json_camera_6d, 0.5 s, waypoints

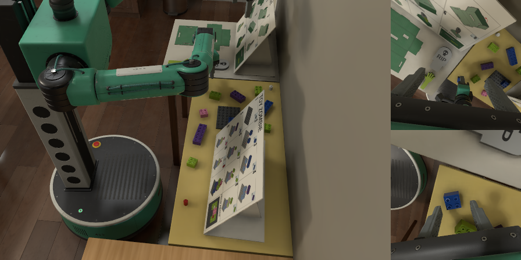R 45 -233 1545, 2 67 74, 92 -30 24, 52. L 185 -500 1416, 0 66 75, 35 70 -62, 110. Camera 1061, 0 -66 -75
{"right": {"position": [0.045, -0.233, 1.545], "rotation": [-0.381, -0.681, 0.625, 0.924, -0.299, 0.238], "gripper": 0.052}, "left": {"position": [0.185, -0.500, 1.416], "rotation": [0.937, -0.260, 0.232, 0.349, 0.703, -0.620], "gripper": 0.110}}

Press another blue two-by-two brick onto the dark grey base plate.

{"right": {"position": [0.044, -0.235, 1.546], "rotation": [-0.390, -0.680, 0.621, 0.921, -0.305, 0.244], "gripper": 0.052}, "left": {"position": [0.184, -0.500, 1.415], "rotation": [0.937, -0.260, 0.232, 0.349, 0.703, -0.620], "gripper": 0.110}}
